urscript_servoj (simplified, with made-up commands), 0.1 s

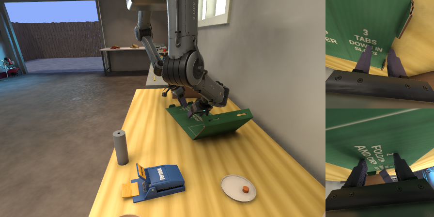R joints -5 9 -36 74 -46 -28 -22, 229 67 21, -6 68 -73, -100 -9 0, 61. L joints -8 49 -71 101 23 -39 68, 219 228 20, 44 -8 -90, -8 99 -13, 37. Torso joints 753. Base. Camera -129 -748 447, 19 89 -40, 98 -22 -3
right: servoj([-0.0929, 0.1597, -0.6248, 1.2904, -0.7953, -0.4856, -0.3900])
right: rq_move(89)
left: servoj([-0.1374, 0.8556, -1.2398, 1.7555, 0.4010, -0.6782, 1.1894])
left: rq_move(154)
set_torso([0.753])
set_base([0.000, 0.000, 0.0000])

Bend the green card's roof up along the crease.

right: servoj([-0.0894, 0.1546, -0.6321, 1.2660, -0.7737, -0.4846, -0.4064])
left: servoj([-0.1308, 0.8613, -1.2494, 1.7823, 0.4037, -0.6878, 1.1915])
left: rq_move(157)
set_torso([0.752])
set_base([0.000, 0.000, -0.0001])
